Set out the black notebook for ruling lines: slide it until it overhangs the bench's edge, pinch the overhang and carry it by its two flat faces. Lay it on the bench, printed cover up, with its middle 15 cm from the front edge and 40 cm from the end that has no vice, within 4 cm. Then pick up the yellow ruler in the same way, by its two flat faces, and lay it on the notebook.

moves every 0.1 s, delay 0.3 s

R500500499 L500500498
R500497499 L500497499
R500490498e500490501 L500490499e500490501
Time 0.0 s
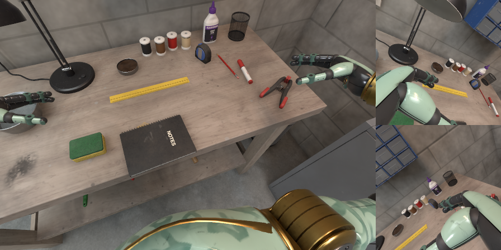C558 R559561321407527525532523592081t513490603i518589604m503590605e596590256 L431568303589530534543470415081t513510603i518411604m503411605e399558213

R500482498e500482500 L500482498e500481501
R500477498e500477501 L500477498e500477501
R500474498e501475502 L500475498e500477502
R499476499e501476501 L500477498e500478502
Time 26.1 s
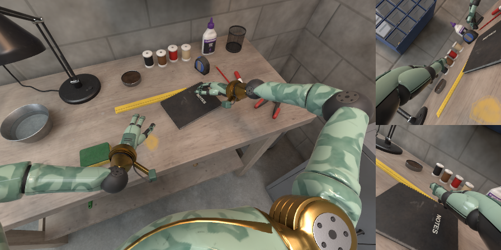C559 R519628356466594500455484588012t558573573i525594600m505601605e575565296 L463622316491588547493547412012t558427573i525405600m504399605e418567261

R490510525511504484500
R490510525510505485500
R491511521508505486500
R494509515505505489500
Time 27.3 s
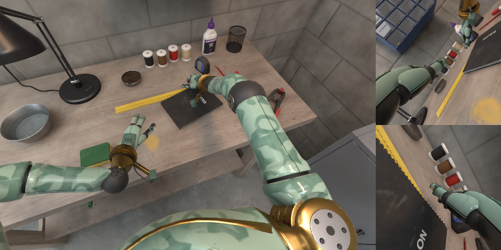C559 R512638378510596526453482587012t558573573i525594600m505601605e531566305 L463622316491588547493547412012t558427573i525405600m504399605e419567261

R501512495
R502512492
R504508485
R506503479
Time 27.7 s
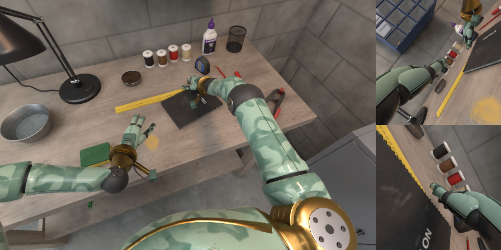C559 R512640379510596526453482587012t558573573i525594600m505601605e531569305 L463622316491588547493547412012t558427573i525405600m504399605e419567261

R508500473500501500500
R508500469
R508500467
R509501466i500498500
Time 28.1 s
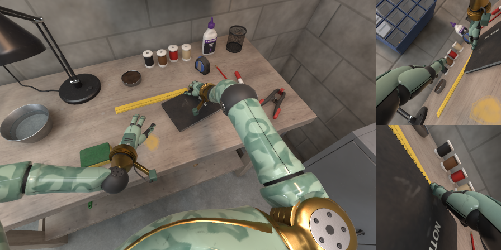C559 R514644373510596526454481587012t558574573i525596599m505601605e527568303 L463622316491588547493547412012t558427573i525405600m504399605e419566261

R509501465
R508501465i500497501e488495493
R507500465499499499500e491495494
R506500465e498493497
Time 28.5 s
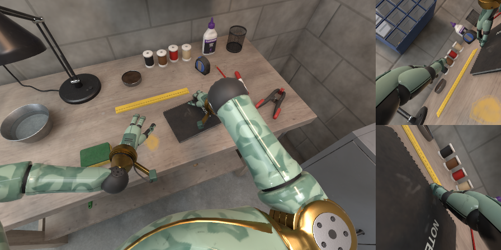C559 R518644359510596527454481587012t558574573i525596599m505601605e520560300 L463622316491588547493547412012t558427573i525405600m504399605e419567261

R505500465499498500500i500497501e503494500
R505501465e504495501
R504501465500498500500e503498501
R504500466500497500500i501497501e500500500
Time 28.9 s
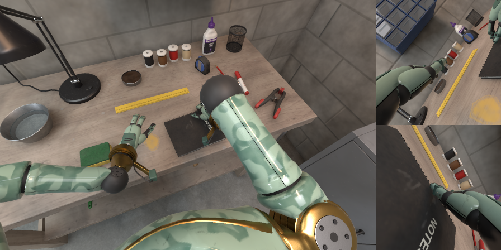C559 R521643346510596526454481587012t558574573i525596599m505601605e516556297 L463622316491588547493547412012t558427573i525405600m504399605e419566261

R503500471e501500501
R502499478499498500500e506498503
R501494487i501498501e506494501
R499487495
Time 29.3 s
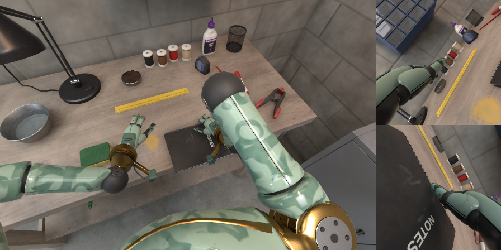C559 R523643330509596527450481585012t558574573i524594599m505601605e516555297 L463622316491588547493547412012t558427573i525405600m504399605e418566261

R499476499
R499468501i500501500
R500469500i499502499
R500476499
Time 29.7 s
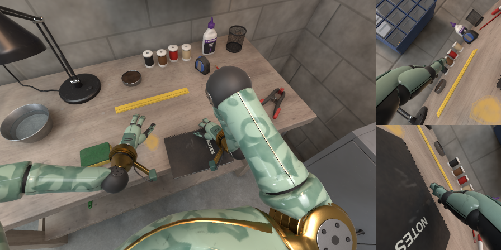C559 R523639326509596526449481584011t558574573i525593600m505601605e518552297 L463622316491588547493547412012t558427573i525405600m504399605e418566261

R500488499
Ri500501500
R501500500
hold
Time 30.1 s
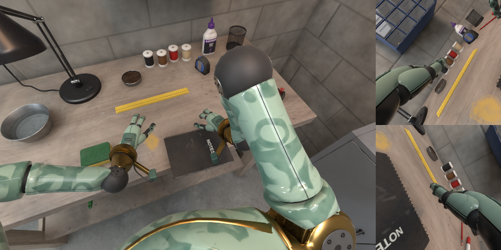C558 R522627326509596526449481584011t558574573i525594599m505601605e519538291 L463622316491588547493547412012t558427573i525405600m504399605e419567262

hold
Rt504490506i499499501m500499500
Rt501465522i496497503m499496501
Rt481439530i494495504m499492500
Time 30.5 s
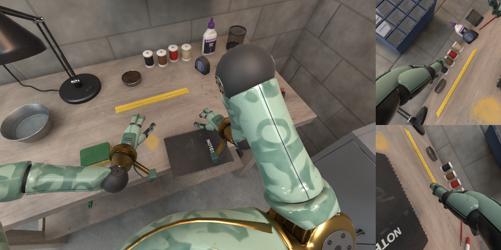C558 R523627326509596526449482584012t558574573i525595599m505601605e520538291 L463622316491588547493547412012t558427573i525405600m504399605e419566261

Rt457434525i495495504m499492500
Rt456449510i497496502m499493499
Rt472470499
hold
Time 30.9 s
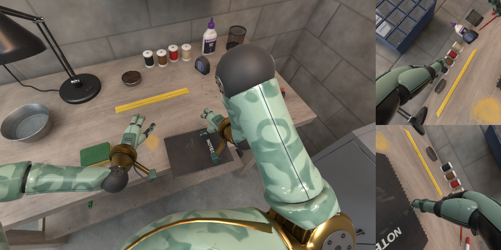C558 R523627326509596526449481584051t552530600i520592603m504594606e520538291 L463622316491588547493547412012t558427573i525405600m504399605e419566261

Rt495494498
Rt497507500i500496500m500495500
R500499499499501502500t498516501i500489500m500488500
R501499500498503506500m500488500
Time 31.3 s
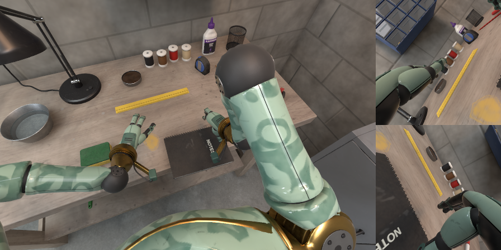C558 R523627326509596526449482584081t515490604i518586605m503589605e520538291 L463622316491588547493547412012t558427573i525405600m504399605e419566261

R502498501497506510500t500512500i500494498m500488500
R503498502496508513500t500512500i500492499m500488500
R504498502495509514500t500510500i500488500m500488500
R505497500494510515500t500504500i500494500m500495500
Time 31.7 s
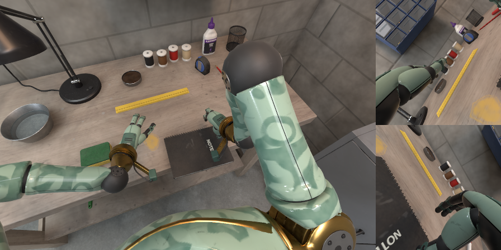C558 R523627327504597524453480586059t513504605i518575606m503578605e522537292 L463622316491588547493547412012t558427573i525405600m504399605e419566261

R505497498494510515500t500503500i500495500m500495500
R506498497494510515500t500504500i500497500m500498500
R506498497494509515500t501518496i500488498m500494499
R506498496493509515500t500507499i500495500m500497500
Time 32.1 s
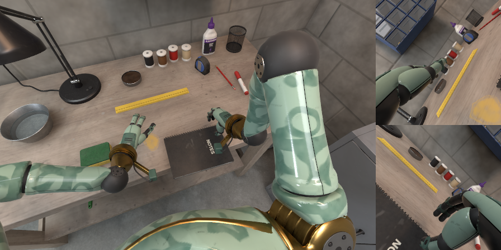C558 R523626327485597517471479594039t513514605i518566605m503566605e533535294 L463622316491588547493547412012t558427573i525405600m504399605e418566261

R507499495493510514500t500496500i500502500m500499500
R507499494493510514500
R507500493492509514500
R507500493492509514500
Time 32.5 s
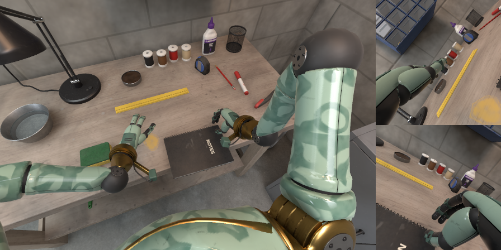C558 R526625326465593511489484598023t513525603i518558605m503561605e546535295 L463622316491588547493547412012t558427573i525405600m504399605e418566261

R507500492492510514500
R507501491492510514500
R508502491491509514500
R508502490491509514500e522508493
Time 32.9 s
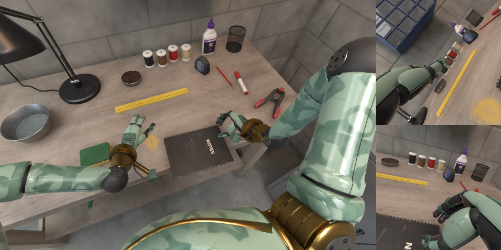C558 R528625324446584507507496600033t513517604i518563605m503562605e559537294 L463622316491588547493547412012t558427573i525405600m504399605e418566261

R508501490491509513500e520508492
R508501490491509513500
R508502489490510513500
R508502488490510513500
